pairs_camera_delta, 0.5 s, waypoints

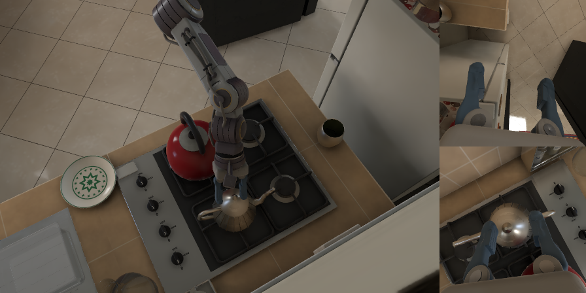R 27 116 818, 5 88 48, -97 15 -19, 43. L 246 -518 859, -9 49 87, -34 -83 44, 72. Base. Camera 993, -2 -43 -90

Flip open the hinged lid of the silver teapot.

R: position x=-2 y=+4 z=+7 rotation rx=+0.3 ry=+0.0 rz=-0.9 | L: position x=+0 y=+0 z=+0 | base forward=+0 left=+0 turn_left=+0.0
